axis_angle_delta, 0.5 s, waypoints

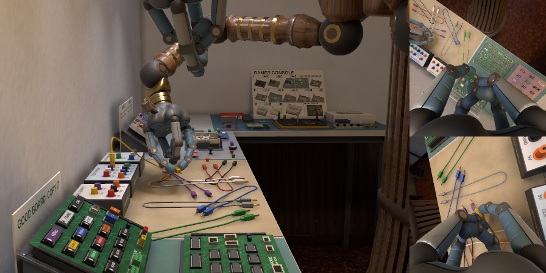R 578 -49 78, -22 51 -83, 33 -76 -56, 0, tips 0 20 148, 16 0 177, 0 -24 109, -11 1 174. L 540 366 363, -22 -30 -93, -96 26 15, 0, tips 0 -19 151, 20 0 179, 0 23 110, -20 0 179. Base. Camera 581 1174 383, -6 -98 -18, -100 6 0

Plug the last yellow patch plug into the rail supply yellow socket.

right position: 2.9 2.4 3.0; rotation: -0.56 -0.36 0.75 21.0; thumb: 0.0 0.6 -0.7; index: -1.3 0.0 -0.8; middle: 0.0 -0.1 0.5; ring: 1.1 0.0 -0.7
left position: 0.0 0.0 0.0; rotation: -0.28 -0.94 0.17 0.1; thumb: 0.0 -0.7 -0.9; index: 0.0 0.0 0.0; middle: 0.0 0.2 0.4; ring: 0.0 0.0 0.0
base: 0.0 0.0 0.0
